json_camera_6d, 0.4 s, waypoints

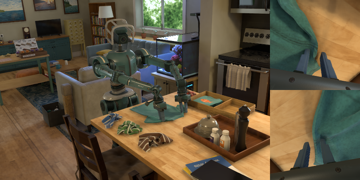R 189 201 1857, 21 96 19, -37 -11 92, 26. L 361 154 1975, 13 98 14, 73 0 -68, 26. Base. Camera 843, -5 -94 -33
{"right": {"position": [0.189, 0.201, 1.857], "rotation": [-0.905, 0.262, -0.335, -0.372, -0.105, 0.922], "gripper": 0.026}, "left": {"position": [0.361, 0.154, 1.975], "rotation": [0.671, -0.192, 0.716, 0.729, -0.001, -0.684], "gripper": 0.026}, "base": [0.000, 0.000, 0.000]}

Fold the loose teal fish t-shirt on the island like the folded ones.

{"right": {"position": [0.194, 0.191, 1.838], "rotation": [-0.920, 0.264, -0.291, -0.312, -0.038, 0.949], "gripper": 0.026}, "left": {"position": [0.371, 0.143, 1.960], "rotation": [0.637, -0.181, 0.749, 0.748, -0.088, -0.658], "gripper": 0.026}, "base": [0.000, 0.000, 0.000]}
